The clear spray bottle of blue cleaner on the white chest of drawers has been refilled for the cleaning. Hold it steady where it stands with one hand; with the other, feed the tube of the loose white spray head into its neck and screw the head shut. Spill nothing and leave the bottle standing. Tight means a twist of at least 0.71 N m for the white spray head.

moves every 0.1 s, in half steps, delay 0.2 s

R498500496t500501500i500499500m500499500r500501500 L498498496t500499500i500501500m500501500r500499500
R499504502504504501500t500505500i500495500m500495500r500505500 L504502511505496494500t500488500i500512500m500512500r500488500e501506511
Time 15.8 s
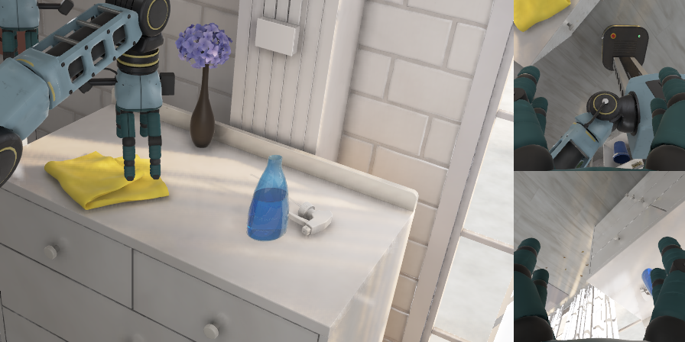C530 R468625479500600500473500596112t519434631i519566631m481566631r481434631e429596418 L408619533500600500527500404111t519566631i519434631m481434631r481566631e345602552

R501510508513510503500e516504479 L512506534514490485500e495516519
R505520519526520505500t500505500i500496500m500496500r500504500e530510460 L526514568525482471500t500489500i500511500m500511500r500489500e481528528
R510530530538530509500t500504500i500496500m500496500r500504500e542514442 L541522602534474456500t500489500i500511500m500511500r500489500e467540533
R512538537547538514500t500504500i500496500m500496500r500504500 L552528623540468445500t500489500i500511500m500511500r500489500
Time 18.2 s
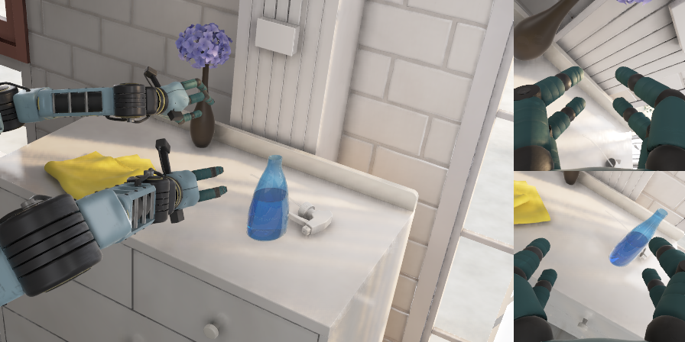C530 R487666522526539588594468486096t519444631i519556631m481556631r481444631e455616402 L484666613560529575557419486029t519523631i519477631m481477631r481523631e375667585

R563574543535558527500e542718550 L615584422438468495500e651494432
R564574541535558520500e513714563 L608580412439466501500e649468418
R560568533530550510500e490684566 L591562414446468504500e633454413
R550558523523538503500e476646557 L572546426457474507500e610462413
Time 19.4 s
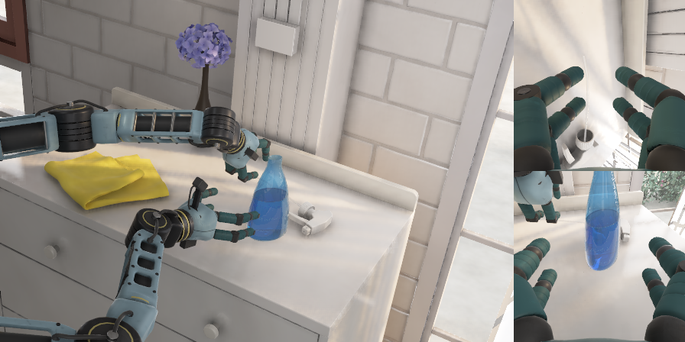C530 R505687534564522574576500435096t519444631i519556631m481556631r481444631e465675417 L516690592537569563547428551029t519523631i519477631m481477631r481523631e419663563

R498498496 L495496496
hold
R499498494 L496496495
L496496495
R498498496
hold
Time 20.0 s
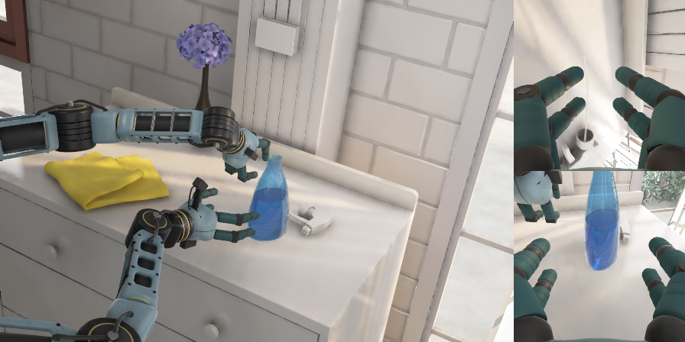C530 R505687534564522574576500435096t519444631i519556631m481556631r481444631e465675417 L516690592537569563547428551029t519523631i519477631m481477631r481523631e419663563

hold
L506518502t500494500i500505500m500505500r500495500
L516538505498500499500
L524554508i500505500m500505500r500495500
L527556508500500497500t500496499i500505499m500505499r500495499e520504470
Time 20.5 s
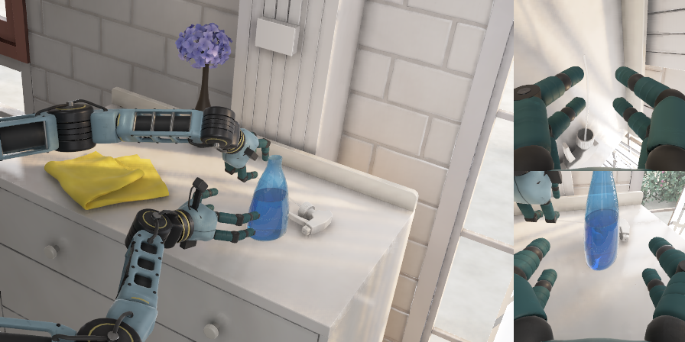C530 R505687534564522574576500435096t519444631i519556631m481556631r481444631e465675417 L516690592537569563547428551028t519522631i519478631m481478631r481522631e419663563

L524550511500500497500t500490496i500515495m500515495r500485495
L520544513t500499500i500501500m500501500r500499500
L516536515t500502501
L512530517t500505502
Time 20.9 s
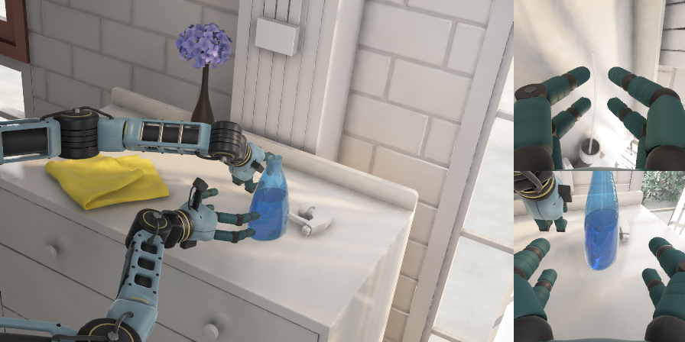C530 R505687534564522574576500435096t519444631i519556631m481556631r481444631e465675417 L520700594537569562547428551012t519514630i519485630m481485630r481515630e423664559

L507518510
L502508504
hold
hold
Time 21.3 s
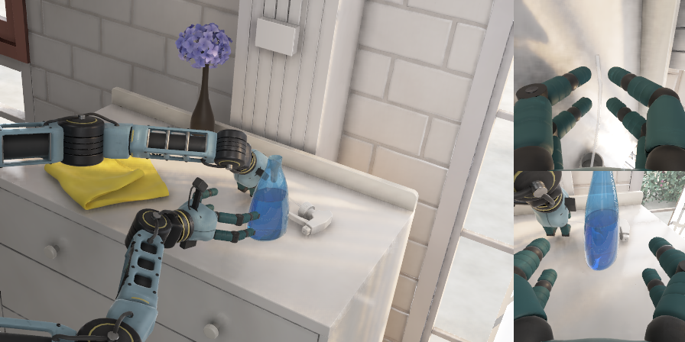C530 R505687534564522574576500435096t519444631i519556631m481556631r481444631e465675417 L523705597538569562547428552015t519516631i519484631m481484631r481516631e426665554

hold
Lt500495500i500504500m500504500r500496500
L496496495
Lt500495500i500504500m500504500r500496500
Lt500495500i500504500m500504500r500496500
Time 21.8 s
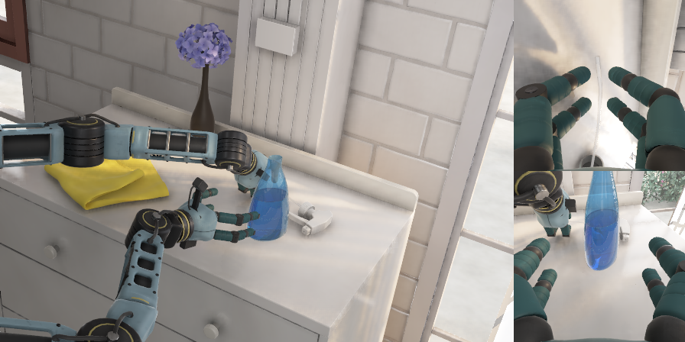C530 R505687534564522574576500435096t519444631i519556631m481556631r481444631e465675417 L524706597538569562546428551015t519516631i519484631m481484631r481516631e426665554

Lt500495500i500504500m500504500r500496500
Lt500495500i500504500m500504500r500496500
Lt500495500i500504500m500504500r500496500
L496498499t500497500i500504500m500504500r500496500
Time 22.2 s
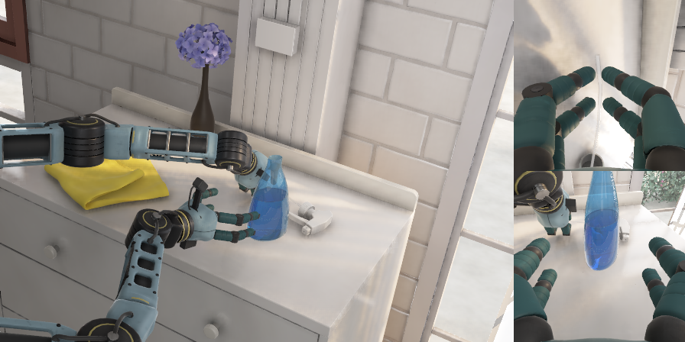C530 R505687534564522574576500435096t519444631i519556631m481556631r481444631e465675417 L524705597538569562546428551003t519509631i519489631m481489631r481511631e426665554

L490498510500504500500i500505500m500505500r500496500
L485496526498508499500t500497498i500504498m500503498r500497498
L475496546498514499500t500494497i500508496m500507496r500493496
L467498563500518500500t500491495i500512493m500511494r500489494
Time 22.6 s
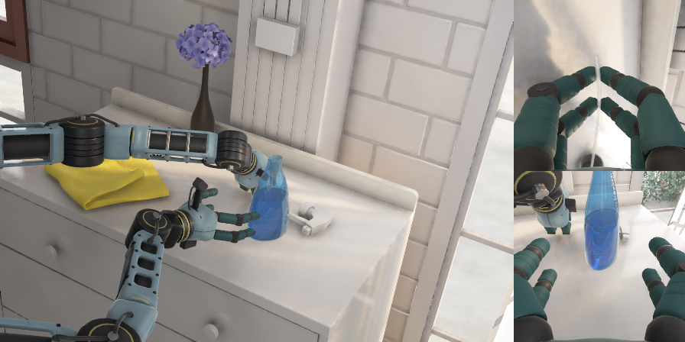C530 R505687534564522574576500435096t519444631i519556631m481556631r481444631e465675417 L524706597538569562547428551000t519506632i519492632m481493631r481507631e426665554

L458498568500522500500t500491496m500511495
L449498567501524498500i500512494r500491496
L439498554500526500500
L430496542500528500500m500510495
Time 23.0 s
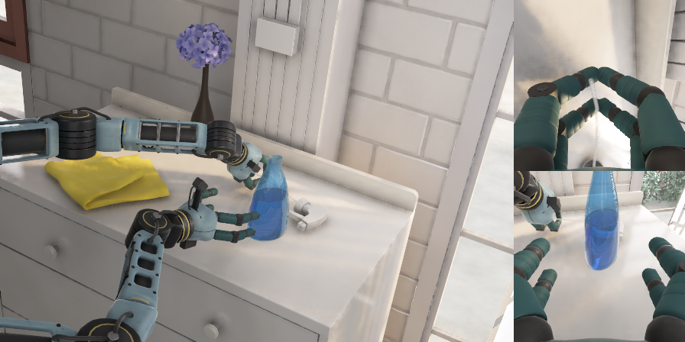C530 R505687534564522574576500435096t519444631i519556631m481556631r481444631e465675417 L520705605543569559550428548000t519504631i519493631m481495629r481504629e419666563

L424496527500530500500
L418498515500532500500
L414498500498532499500t500497499i500504499m500503499r500498499
L413498489497532500500t500498499i500503499m500502499r500499499
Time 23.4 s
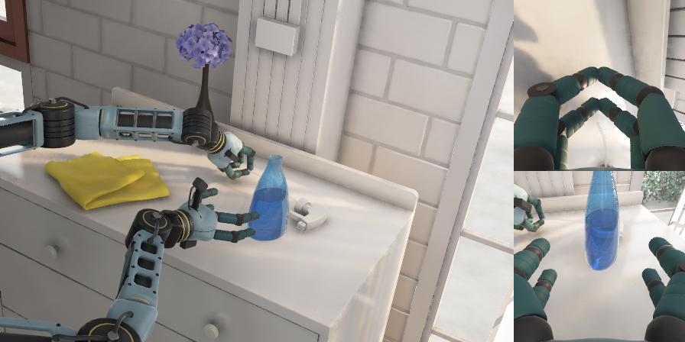C530 R505687534564522574576500435096t519444631i519556631m481556631r481444631e465675417 L509705615552569551558428538000t519504631i519493630m481494630r481505630e404667576

L414498477499534502500t500498499
L416498471499534502500
L418498465499534502500
L420500464499534502500
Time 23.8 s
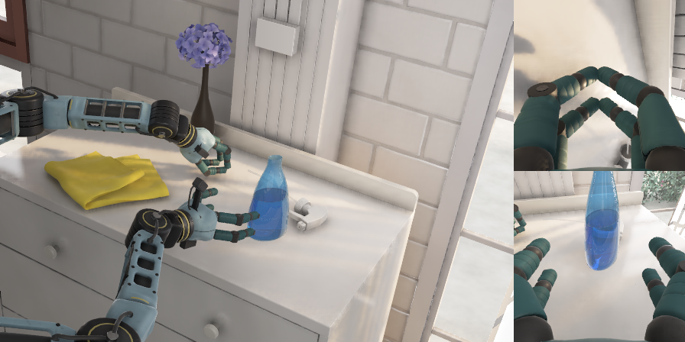C530 R505687534564522574576500435096t519444631i519556631m481556631r481444631e465675417 L495705614561568540563428527000t519505631i519492631m481493631r481507630e385666584

L431500465499530502500r500497499
L446500471498522499500t500498499i500503498
L469500481498514499500
hold
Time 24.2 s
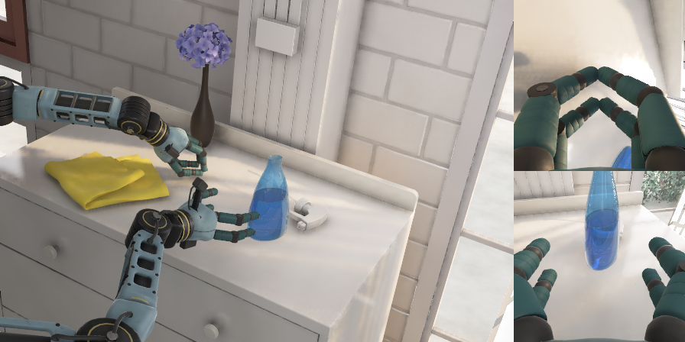C530 R505687534564522574576500435096t519444631i519556631m481556631r481444631e465675417 L484705609567568530567428516000t519505631i519492631m481494630r481507630e369663586

hold
L498498496
hold
hold
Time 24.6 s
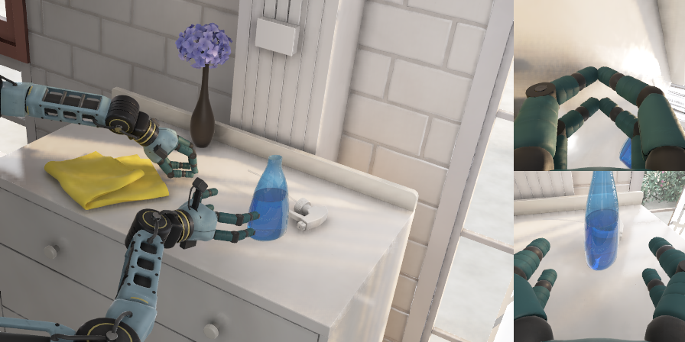C530 R505687534564522574576500435096t519444631i519556631m481556631r481444631e465675417 L479705606569568524568427511000t519505631i519492631m481493630r481507630e364661586

L514488491502492501500t500500499i500502499m500502499r500498499
L534478486502484501500t500506500i500497500m500496500r500503500
L561462479502470501500t500512501i500491501m500491501r500509501
L581452474503460500500t500513501i500490501m500490501r500510501
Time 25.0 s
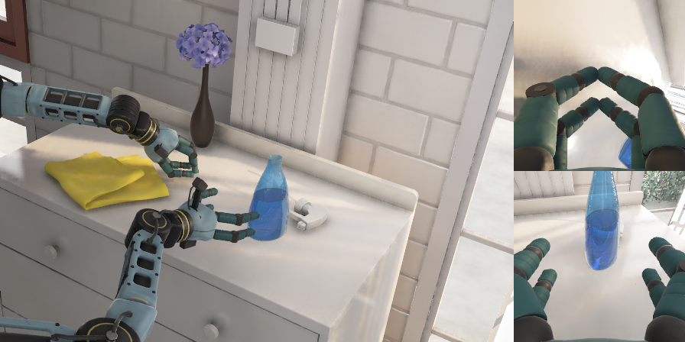C530 R505687534564522574576500435096t519444631i519556631m481556631r481444631e465675417 L480705606568569525568428512000t519505631i519492630m481493630r481507630e365661586

L594452469504452498500t500509500
L600456468504448498500i500496500e648516462
L603466468505446496500t500501500r500502500e654506447
L603478468505446496500t500499500
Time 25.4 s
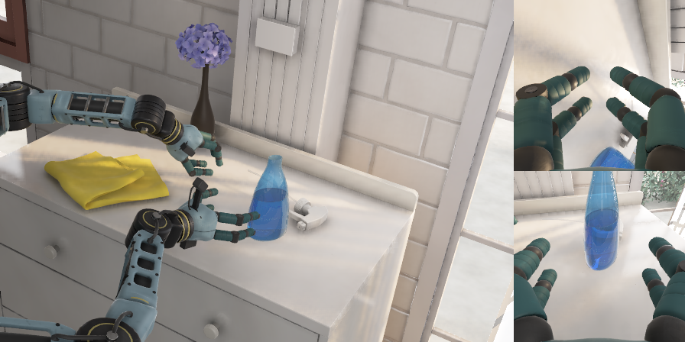C530 R505687534564522574576500435096t519444631i519556631m481556631r481444631e465675417 L493698603561569540564428526019t519518631i519482631m481484631r481516631e380665585

L596492470505452496500i500501500
L585502474505460496500
L570514481505470496500
L558524487504480498500
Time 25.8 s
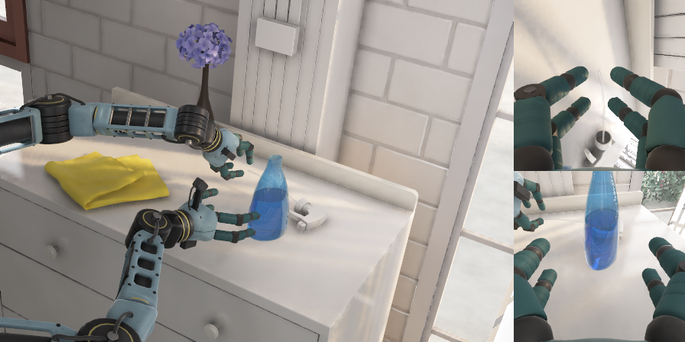C530 R505687534564522574576500435096t519444631i519556631m481556631r481444631e465675417 L510695599547567557553427542020t519518631i519482631m481483632r481517631e405666575

L544532496504488498500
L533534503e545496448
L524534508
L517528513
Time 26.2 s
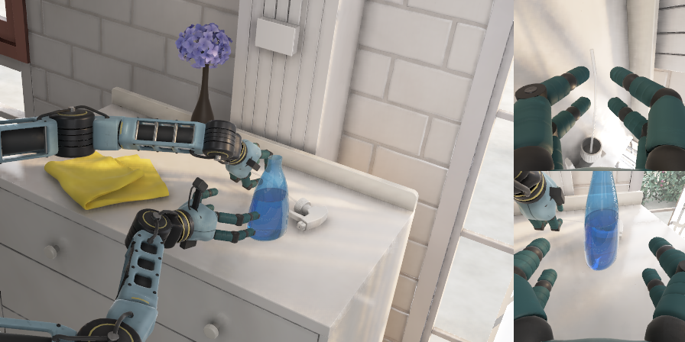C530 R505687534564522574576500435096t519444631i519556631m481556631r481444631e465675417 L520700598541566563548426547019t519518631i519483631m481483632r481517631e419666563

L512522514
L509516512
hold
hold
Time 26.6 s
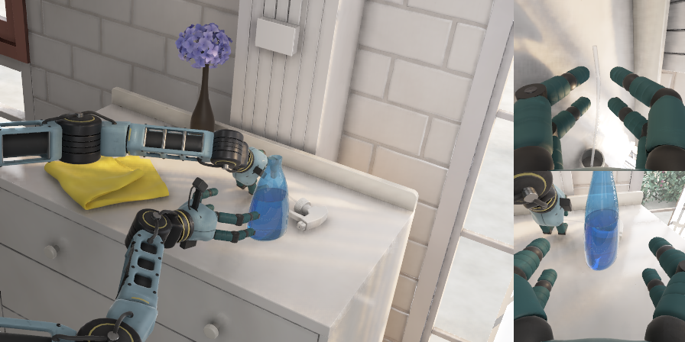C530 R505687534564522574576500435096t519444631i519556631m481556631r481444631e465675417 L523705600540566564547425547019t519518631i519483631m481483632r481517631e424665557

L497500498
hold
hold
hold
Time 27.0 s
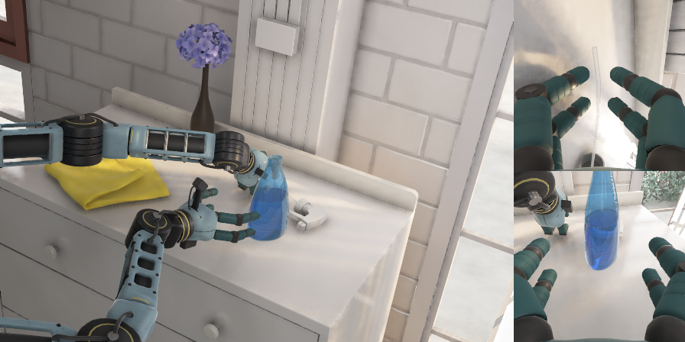C530 R505687534564522574576500435096t519444631i519556631m481556631r481444631e465675417 L524706601541566564547425547019t519518631i519483631m481483632r481517631e425666555

Lt500495500i500505500m500506500r500495500
hold
L496496495t500495500i500505500m500506500r500495500
Lt500495500i500506500m500506500r500495500
Lt500495500i500505500m500506500r500495500
